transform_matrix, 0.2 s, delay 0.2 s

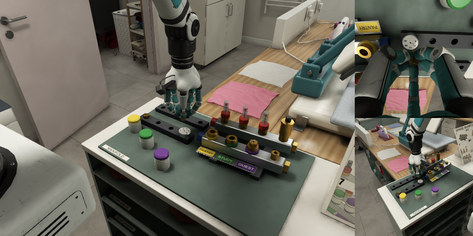R 605 32 109, 0 0 -100, 84 54 0, 16, tips 0 -15 145, 14 -5 146, 10 13 145, -10 13 146, -15 -5 145. Base. Camera 40 -318 538, 69 46 -56, 53 -85 -3
matrix: -0.539 0.842 -0.001 0.605 0.842 0.539 0.005 0.032 0.005 0.001 -1.000 0.109; gripper: 0.016; thumb: 0.000 -0.015 0.145; index: 0.014 -0.005 0.146; middle: 0.010 0.013 0.145; ring: -0.010 0.013 0.146; little: -0.015 -0.005 0.145
base: 0.000 0.000 0.000

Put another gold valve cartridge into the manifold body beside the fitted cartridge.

matrix: -0.567 0.824 0.003 0.601 0.824 0.567 0.002 -0.071 0.000 0.003 -1.000 0.125; gripper: 0.001; thumb: 0.000 0.000 0.136; index: -0.007 0.003 0.131; middle: -0.006 -0.005 0.130; ring: 0.006 -0.007 0.129; little: 0.007 0.003 0.130
